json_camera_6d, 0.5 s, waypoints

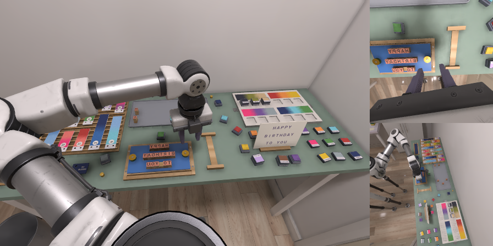R 16 48 558, 0 67 74, 96 -20 18, 40. Base. Head -13 48. Camera 569, 0 -67 -74
{"arm": {"position": [0.016, 0.048, 0.558], "rotation": [-0.266, -0.715, 0.646, 0.964, -0.199, 0.177], "gripper": 0.040}, "base": [0.000, 0.000, 0.000], "head": [-0.221, 0.836]}

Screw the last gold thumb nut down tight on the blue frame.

{"arm": {"position": [0.046, 0.019, 0.530], "rotation": [-0.265, -0.714, 0.648, 0.964, -0.197, 0.177], "gripper": 0.040}, "base": [0.000, 0.000, 0.001], "head": [-0.221, 0.836]}
